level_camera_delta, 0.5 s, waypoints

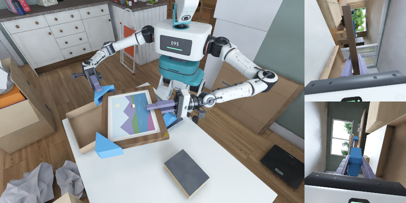R -264 464 538, 50 4 -86, -2 100 3, 44. L -27 461 423, -98 0 -20, 0 -100 0, 20. Base. Camera 675, -2 70 72, 100 3 0

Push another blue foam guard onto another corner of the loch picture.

R526499484497500496497 L499496500500501504480 B500500500
